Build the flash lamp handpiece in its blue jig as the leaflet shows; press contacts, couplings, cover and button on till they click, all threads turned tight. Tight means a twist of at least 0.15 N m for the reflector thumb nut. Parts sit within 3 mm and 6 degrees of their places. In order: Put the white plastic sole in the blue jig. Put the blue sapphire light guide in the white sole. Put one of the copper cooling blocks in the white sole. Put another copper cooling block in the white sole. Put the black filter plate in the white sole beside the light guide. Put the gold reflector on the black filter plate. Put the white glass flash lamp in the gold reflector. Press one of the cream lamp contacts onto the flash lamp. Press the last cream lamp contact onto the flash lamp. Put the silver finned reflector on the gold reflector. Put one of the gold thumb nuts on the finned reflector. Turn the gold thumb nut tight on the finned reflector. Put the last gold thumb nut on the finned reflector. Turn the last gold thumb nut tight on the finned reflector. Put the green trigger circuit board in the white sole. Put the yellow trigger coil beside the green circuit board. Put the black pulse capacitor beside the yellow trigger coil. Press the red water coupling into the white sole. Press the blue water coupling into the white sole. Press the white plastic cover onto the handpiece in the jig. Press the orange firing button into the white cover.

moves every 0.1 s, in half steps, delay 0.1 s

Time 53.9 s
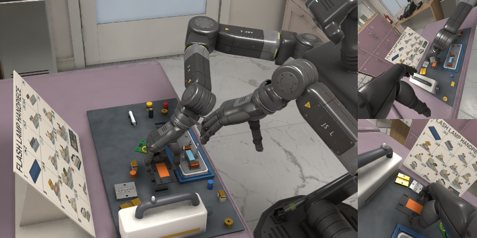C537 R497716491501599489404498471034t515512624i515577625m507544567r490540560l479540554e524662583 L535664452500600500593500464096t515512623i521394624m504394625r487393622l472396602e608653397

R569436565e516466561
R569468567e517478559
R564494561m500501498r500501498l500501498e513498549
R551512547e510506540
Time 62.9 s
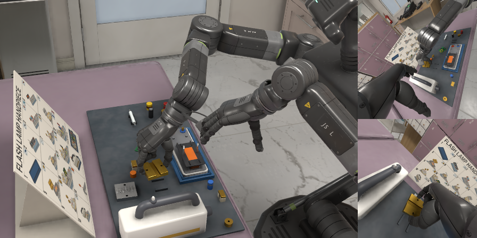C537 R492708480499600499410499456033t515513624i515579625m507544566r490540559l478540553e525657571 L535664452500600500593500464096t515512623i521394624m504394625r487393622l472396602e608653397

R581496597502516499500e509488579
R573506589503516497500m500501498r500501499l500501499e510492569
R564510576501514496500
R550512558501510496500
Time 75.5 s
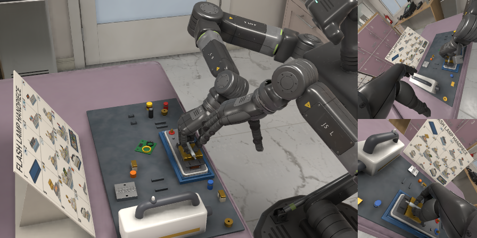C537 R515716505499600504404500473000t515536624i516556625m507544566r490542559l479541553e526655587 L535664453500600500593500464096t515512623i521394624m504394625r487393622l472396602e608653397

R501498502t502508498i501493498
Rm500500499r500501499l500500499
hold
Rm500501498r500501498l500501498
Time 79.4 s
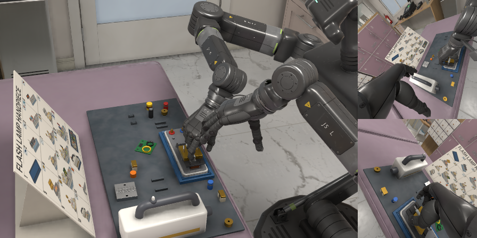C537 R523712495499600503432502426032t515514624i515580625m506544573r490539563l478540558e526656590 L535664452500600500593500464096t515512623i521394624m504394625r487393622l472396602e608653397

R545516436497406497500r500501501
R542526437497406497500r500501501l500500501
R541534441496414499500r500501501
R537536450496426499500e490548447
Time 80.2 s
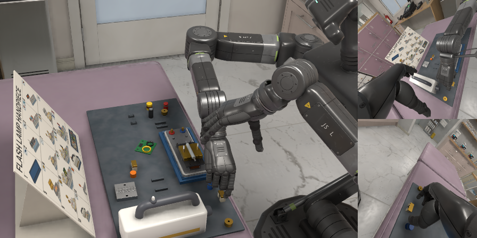C537 R536724475499600500525501403033t515514624i515580625m506544574r490540566l478539560e523671576 L535664452500600500593500464096t515512623i521394624m504394625r487393622l472396602e608653397

hold
hold
R501508504t500505500i500495500
R501516504501500498500
R501524504t500505500i500495500
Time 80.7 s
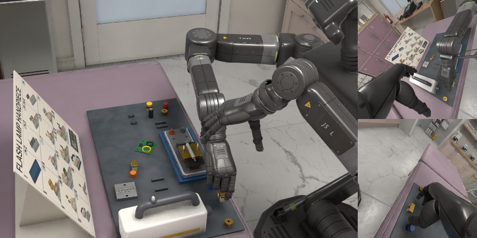C537 R536725475500600500525500403030t515516624i515577625m506544574r490540566l478539560e523673576 L535664452500600500593500464096t515512623i521394624m504394625r487393622l472396602e608653397

R501522502t500504500i500495500
R501514502t500504500
Rt500504500i500496500
R501498502t500504500i500496500
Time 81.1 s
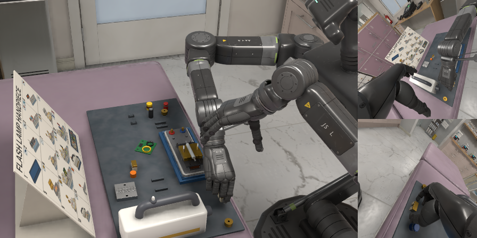C537 R536729476500600500525500403022t515521625i515572625m506544574r490540566l478539560e523675576 L535664452500600500593500464096t515512623i521394624m504394625r487393622l472396602e608653397

Rt500504500i500496500
Rt500505500i500496500
Rt500505500i500496500
Rt500505500i500496500
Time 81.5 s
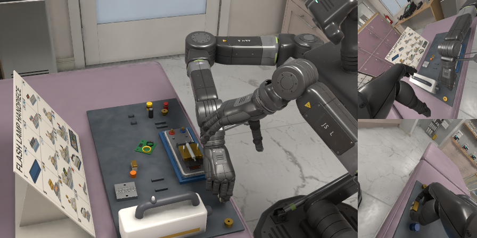C537 R536729476500600500525500403016t515525625i515568625m506544574r490540566l478539560e523675576 L535664452500600500593500464096t515512623i521394624m504394625r487393622l472396602e608653397

Rt500505500i500495500
Rt500503499i500497499
R501494502t500510497i501490497m500500498r500500498l501500498
R499466504500502500500t501518494i503483494m500500497r500500497
R496436507500510500500t502520494i503481494m500500497l501500497e501462511
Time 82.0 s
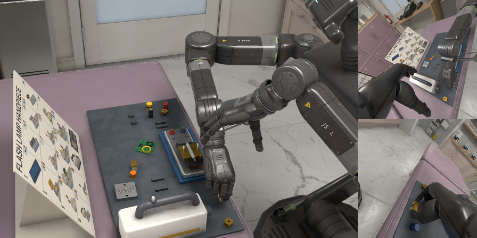C537 R536729476500600500525500403011t515529624i515565625m506544573r490540565l479539559e523674576 L535664452500600500593500464096t515512623i521394624m504394625r487393622l472396602e608653397

R489424518500532500500t502520494i503481494m500500497r500500497e503444526
R479434530500554500500t502519494m500500497r500500497l500500498e506438537
R475450537500566500500m500500497l500500498
R471456538500572500500m500500497r500500497l500500498
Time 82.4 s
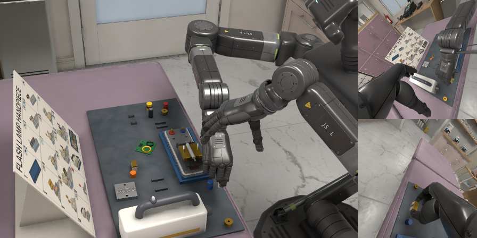C537 R533716480500600500500500400010t515530624i515565625m506544569r491540561l479540556e524662583 L535664452500600500593500464096t515512623i521394624m504394625r487393622l472396602e608654397

R473462538500572500500
R473468538500572500500m500500497r499501497l500501498
R473482538500572500500
R473492538502572501500m500500497l500501498e506474500
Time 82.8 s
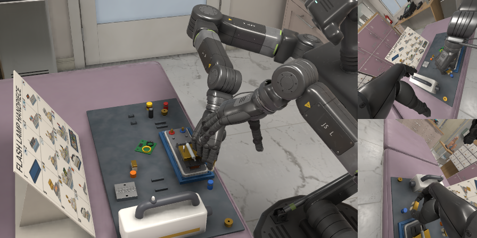C537 R528709486500600500458500409010t515530624i515565625m506544567r490540559l479540554e526656587 L535664452500600500593500464096t515512623i521394624m504394625r487393622l472396602e608653397

R473502538502572501500e505478491
R473506536502570501500m500501498r500501499l500501498e502482484
R476510533500564500500
R480508528500554500500
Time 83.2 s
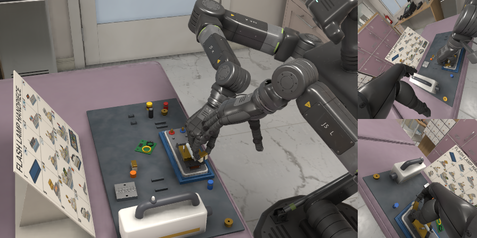C537 R521710494500600500416500445010t515530624i515565625m506545563r490541557l478541552e527652585 L535664452500600500593500464096t515512623i521394624m504394625r487393622l472396602e608653397

R483508522502544501500r500502499
R489510518502532501500
R495506509
R499502504500506500500
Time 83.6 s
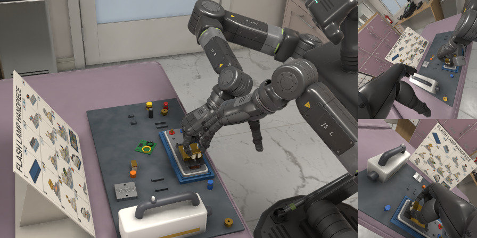C537 R518711498500600500405500469010t515530624i515565625m506545563r490543556l478542551e526652583 L535664452500600500593500464096t515512623i521394624m504394625r487393622l472396602e608653397

hold
hold
hold
R502500501500502500500
R504502501498504499500
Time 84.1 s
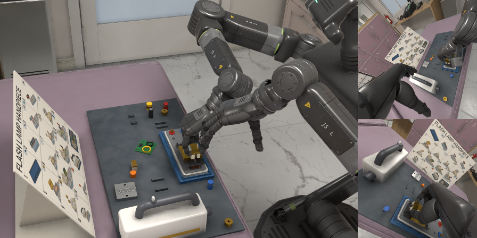C537 R518712498500600500404501472010t515530624i515565625m506545563r490543556l478542551e526652583 L535664452500600500593500464096t515512623i521394624m504394625r487393622l472396602e608653397

R504504501
R502506501
R501508502
R501508502
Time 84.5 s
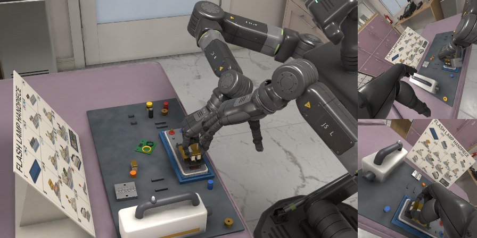C537 R518714498501600500404501473010t515530624i515565625m506545563r490543556l478542551e526653582 L535664452500600500593500464096t515512623i521394624m504394625r487393622l472396602e608653397

R501508502
R502508501
R502508501
R501508502
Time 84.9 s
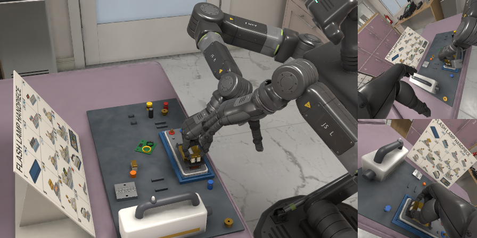C537 R518715498501600500404501473010t515530624i515565625m506545563r490543556l478542551e526654582 L535664452500600500593500464096t515512623i521394624m504394625r487393622l472396602e608653397

R501508502e501498498
R501508502e501498498
Re499502496
hold
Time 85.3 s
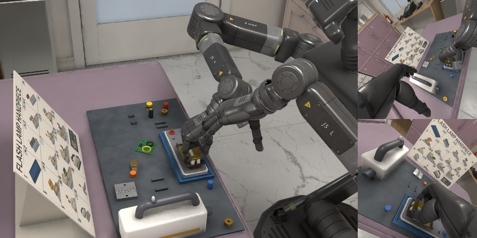C537 R518717498500600500404500473010t515530624i515565625m506545563r490543556l478542551e525654582 L535664452500600500593500464096t515512623i521394624m504394625r487393622l472396602e608653397

hold
hold
hold
R501506502
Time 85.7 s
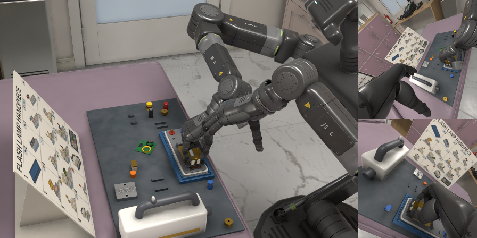C537 R518717498501600500404500473010t515530624i515565625m506545563r490543556l478542551e525654582 L535664452500600500593500464096t515512623i521394624m504394625r487393622l472396602e608654397

R501510502
R501514504
R501516504
R501518504
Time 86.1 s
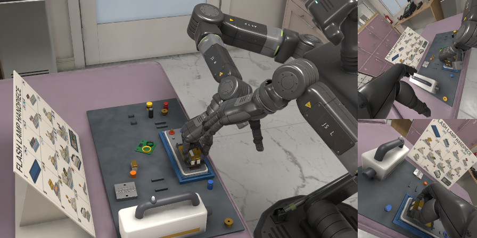C537 R518718498500600499404500473010t515530624i515565625m506545563r490543556l478542551e525655582 L535664452500600500593500464096t515512623i521394624m504394625r487393622l472396602e608654397

R501518502
hold
hold
R501506504
R501498504
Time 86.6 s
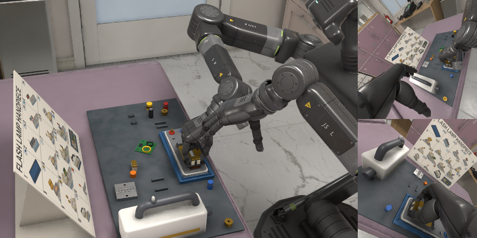C537 R518718498500600499404500473010t515529624i515564625m506545563r490543556l478542551e525655582 L535664452500600500593500464096t515512623i521394624m504394625r487393622l472396602e608654397

R501496504
hold
hold
hold
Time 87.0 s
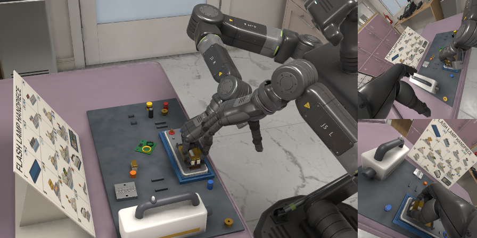C537 R518718498501600499404500473010t516529624i515565625m506545563r490543556l478542551e525655582 L535664452500600500593500464096t515512623i521394624m504394625r487393622l472396602e608654397

R501500502
Rt500510497i501490497
Rt500499500i500499500
Ri500501500
Rt500499500i500502500
Rt500498500i500502500
R501496502t500497500i500502500
R498484501t500492500i500506500m500499504r500498504l500499503
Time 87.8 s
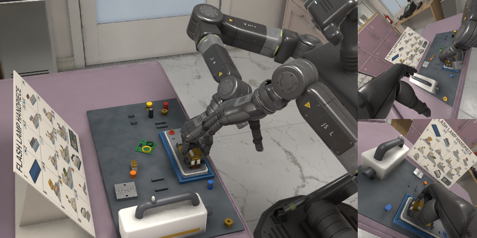C537 R518718499501600500404501473015t515526624i515568625m506545563r490543556l478542551e525655582 L535664452500600500593500464096t515512623i521394624m504394625r487393622l472396602e608654397

R489462501t500494500m500500506r500499504
R461454506499502502500m500500506r500498507l501498506e506482514
R422464513m500500506l500499503e506490522
R387482518500504500500m500499505r500500504l500500503e502504521
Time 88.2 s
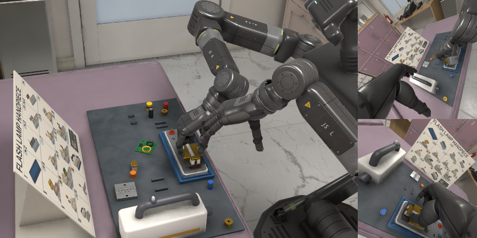C537 R513711499500600500403500474023t515521624i515573625m506545569r490541561l478540556e526653583 L535664452500600500593500464096t515512623i521394624m504394625r487393622l472396602e608654397

R374494519500504500500m500499504r500500502l500500502e498518516
R372502520r500500502e496520507
R374506519499502502500e495520496
R396522517499502502500r500500502l501500501
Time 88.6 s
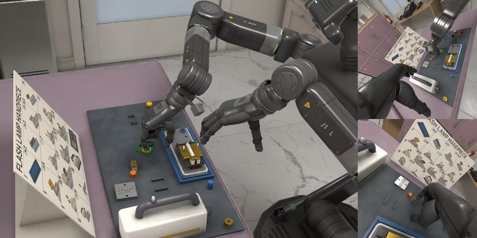C537 R485711503501600500403501476023t515520624i515573625m507544574r490541565l478540558e526655587 L535664452500600500593500464096t515512623i521394624m504394625r487393622l472396602e608653397

R430546512499502502500m500500501
R461560506
R485560502l500499501
R498542501r500499500
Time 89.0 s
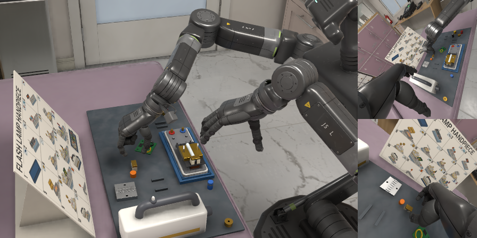C537 R474721504501600500403501477023t515520624i515573625m507543574r490541566l479539559e524662585 L535664452500600500593500464096t515512623i521394624m504394625r487393622l472396602e608653397

R504522501
hold
hold
hold
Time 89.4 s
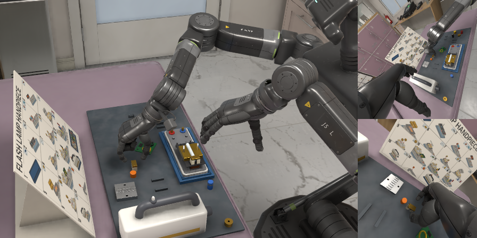C537 R475724504500600500403500477023t515520624i515573625m507543574r490540566l478539560e524663585 L535664453500600500593500464096t515512623i521394624m504394625r487393622l472396602e608653397

R502506501t500502500i500498500
R502516501t500505500i500496500
R502522501
R502522501t500504500i500496500e498508493
R502514501t500504500i500496500
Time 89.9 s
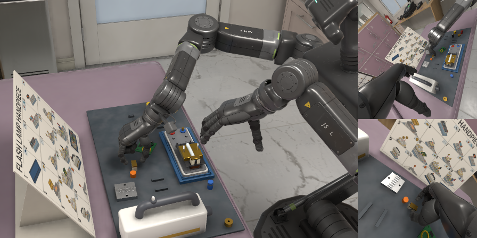C537 R475727504500600500403500477018t515524624i515570625m507543574r490540566l478539560e524665585 L535664452500600500593500464096t515512623i521394624m504394625r487393622l472396602e608653397

Ri500496500
Rt500504500i500496500
Rt500504500i500496500
Ri500496500
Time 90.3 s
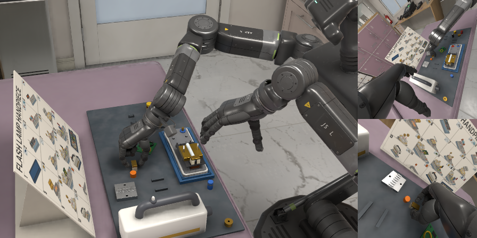C537 R475729504500600500403500477011t516528624i515566625m507543574r490540566l478539560e524665584 L535664452500600500593500464096t515512623i521394624m504394625r487393622l472396602e608653397

Rt499504500i500496500
Rt499504500i500496500
Ri500496500
Rt500504500i500495500
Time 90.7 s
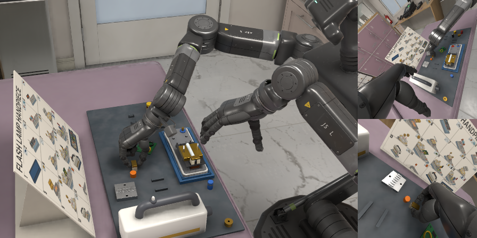C537 R475729504500600500403500477004t515533624i515561625m507543574r490540566l478539560e524665584 L535664452500600500593500464096t515512623i521394624m504394625r487393622l472396602e608653397

R503496503t500501500i500499500
R511486511t501507498i501493498m500500499r500500499l500501499
R521474520t502515495i503486495m500500497r500500497l501500497
R527474528t502520492i503481492
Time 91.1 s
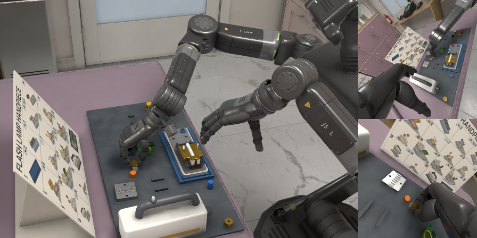C537 R476728505500600500403500477002t515534624i516559626m507544574r490540566l478539559e524664587 L535664452500600500593500464096t515512623i521394624m504394625r487393622l472396602e608653397

R528486526m500500497r500500497l501501497
R518496517t502519493i503480492m500500497r500500497l501501497
R509498507m500500497r500500497
Rm500500497r500500497l500500498
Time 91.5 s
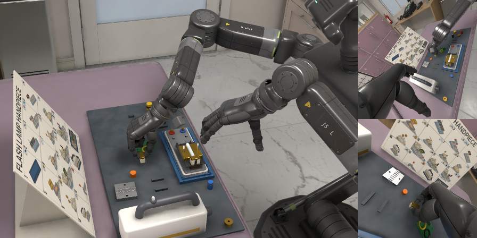C537 R480725509500600500403500477001t515535624i516558625m507544570r490540562l479540555e525663591 L535664453500600500593500464096t515512623i521394624m504394625r487393622l472396602e608653397

hold
Rm500500497r500501497l500500498
R502498501499500502500
R502500501498498506500
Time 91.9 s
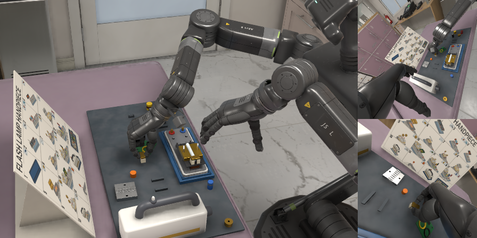C537 R480726509500600500403500477001t515535624i516558625m507544567r491540559l479540553e525663591 L535664452500600500593500464096t515512623i521394624m504394625r487393622l472396602e608653397

R502504501498496506500m500500497r499501498l500501499
R502508501
R501510502
R501510502m500501498r500502499l500501499
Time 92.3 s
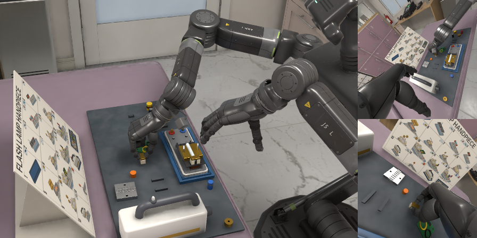C537 R480727509497600499403497475001t515535624i516558625m507544564r490541557l479541552e525664592 L535664453500600500593500464096t515512623i521394624m504394625r487393622l472396602e608653397

R502510501
R502510501
R502506501
hold
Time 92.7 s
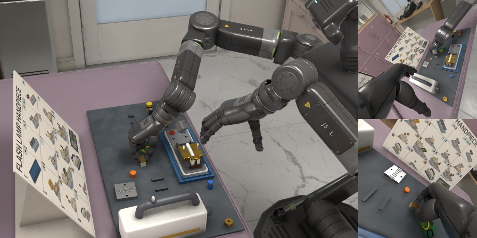C537 R480729509497600499403497475001t515535624i516558625m507545562r490543556l478542551e525666592 L535664453500600500593500464096t515512623i521394624m504394625r487393622l472396602e608653397

hold
Rt502515495i503486495
Rt501505499i501495499
Rt500499500i500501500
Rt500499500i499501500
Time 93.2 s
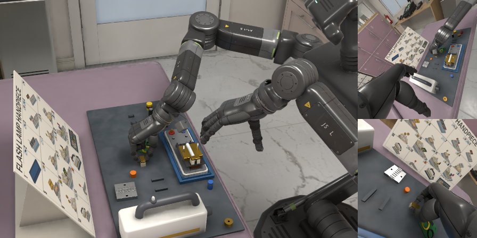C537 R480729509497600499403497475004t515534624i516560626m507545562r490543556l478542551e525666592 L535664453500600500593500464096t515512623i521394624m504394625r487393622l472396602e608653397

Rt500498500i499502500
R502494501500498500500t500498500i499502500
R502480501502486501500t500494500i499506500m500500502r500499501l500499501e504486507
R500464500502468501500t500489500i499511500r500499502e507480519
R501460502502446501500t500485500i500515500m500499507r500498506l501498505e510484532
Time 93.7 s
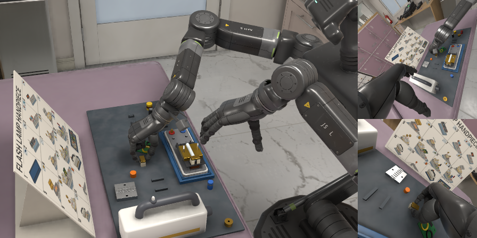C537 R480726509497600500406497465013t515528624i515566626m507545564r490542557l478541552e526663594 L535664453500600500593500464096t515512623i521394624m504394625r487393622l472396602e608653397

R501472504501430498500t500487500i500513500m500497506r500499504l501499504e510498538
R499476502501420498500m499499508r500498504e509504534
R499478502500418500500r500498503l501499503
R502486501500420500500m500501504r500499503
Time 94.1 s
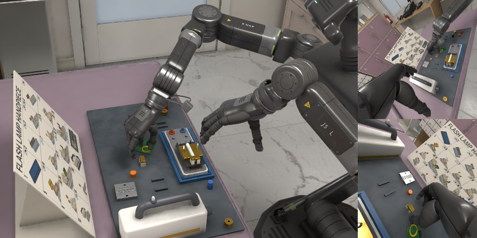C537 R480721509498600500435499424031t514515624i515579626m506543572r490540562l479540556e527663600 L535664453500600500593500464096t515512623i521394624m504394625r487393622l472396602e608654397

R501494502500420500500i500501500m500500502l500499503
R500500500501418498500m500500501r500500502
R502506501501420498500r500500502
R502508499500424500500r500501501l500501501
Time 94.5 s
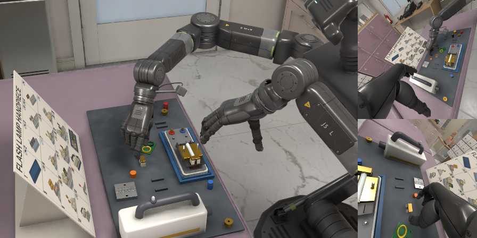C537 R480721509500600500484500401032t515515624i515579626m506543574r490539565l479538559e526671597 L535664453500600500593500464096t515512623i521394624m504394625r487393622l472396602e608654397

R504510501500434500500r500501501e487526451
R502508501500448500500e491514452
R502508501500460500500
R502506501500478500500
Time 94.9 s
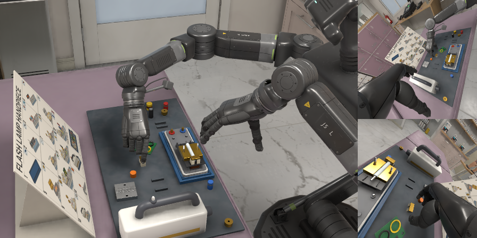C537 R480723509500600499522499403032t515514624i515580626m506543574r490540566l479539560e524675589 L535664453500600500593500464096t515512623i521394624m504394625r487393622l472396602e608653397

hold
hold
hold
R502506501502496501500t500505500i500495500
R504516501502494501500
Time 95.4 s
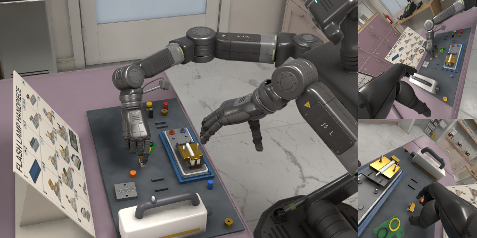C537 R480724509500600499526499403032t515515624i515579626m506543574r490540566l479539560e524676587 L535664453500600500593500464096t515512623i521394624m504394625r487393622l472396602e608653397

R504522501i500494500
R502522501t500504500i500494500
R502514501t500504500i500494500
Ri500493500
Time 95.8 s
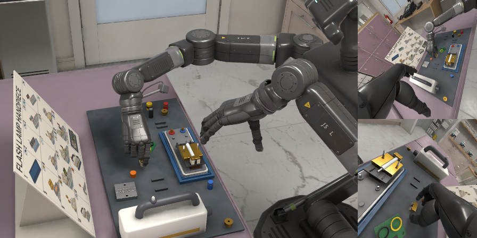C537 R480729509500600500528500404023t515520624i515572626m506543574r490540566l479539560e524678587 L535664453500600500593500464096t515512623i521394624m504394625r487393622l472396602e608653397

Rt500504500i500493500
Rt500504500i500493500
Rt500504500i500493500
Rt500504500i500493500
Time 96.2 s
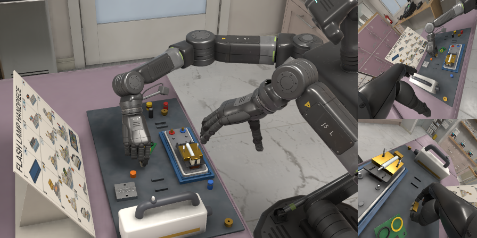C537 R480729509500600500528500404015t515524624i515565626m506543574r490540566l479539560e524678587 L535664453500600500593500464096t515512623i521394624m504394625r487393622l472396602e608653397

Rt500501500i500496499
Rt501509498i502490497m500500499r500500499l500500499
Rt502517496i503484494m500500497r500500497l501500497
R501492502t502522493i503481492
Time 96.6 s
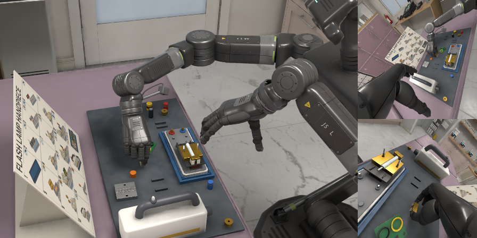C537 R480729509500600500528500404012t515525625i516561626m506544574r490540566l478539559e524678587 L535664453500600500593500464096t515512623i521394624m504394625r487393622l472396602e608653397

R504464501500504500500m500500497r500500497
R510434503499512502500t502522493i503480492m500500497r500500497l500500498
R525424507499532502500t502521494m500500497l500500498e507456548
R540436511500554500500m500500497r500500497l500500498e519450574
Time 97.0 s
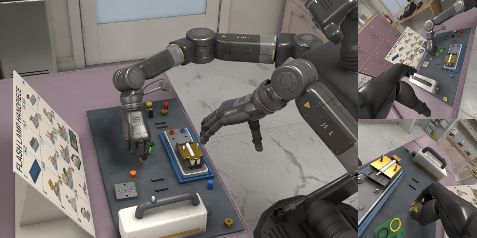C537 R481721509499600500523500403011t515526624i515561625m506544570r490540562l479539556e525673592 L535664452500600500593500464096t515512623i521394624m504394625r487393622l472396602e608653397

R550448514501568498500m500500497r500500497l501501498
R554454513500572500500
R554462513500572500500m500500497r500501497l500501498
R554470513498572499500
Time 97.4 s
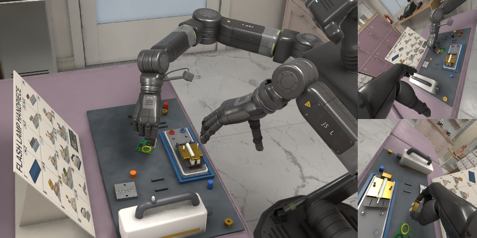C537 R489712512499600501483501401011t515526624i515561625m506544567r490540559l479540554e529665604 L535664453500600500593500464096t515512623i521394624m504394625r487393622l472396602e608653397

R554482513499574498500m500500497l500501498
R554492513501574498500e514458510
R553502513501574498500m500501498r499501499l500501499
R553506513500572500500
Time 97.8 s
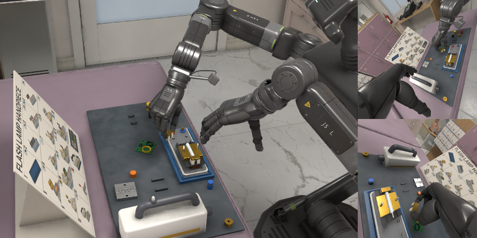C537 R500709514500600501439501421011t515526624i515561625m506544564r491541557l479541552e533657610 L535664453500600500593500464096t515512623i521394624m504394625r487393622l472396602e608653397

R547508511500566500500
R541506509500558500500r500502499
R531508507501546498500e489486464
R526508505502534499500e491486473
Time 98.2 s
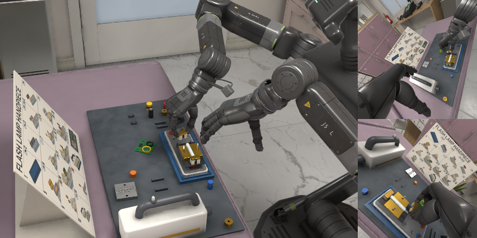C537 R510710517500600500408500460012t515526624i515561625m506545563r490543556l478542551e532652606 L535664453500600500593500464096t515512623i521394624m504394625r487393622l472396602e608653397

R513506504502518499500
hold
R502500501500502500500
hold
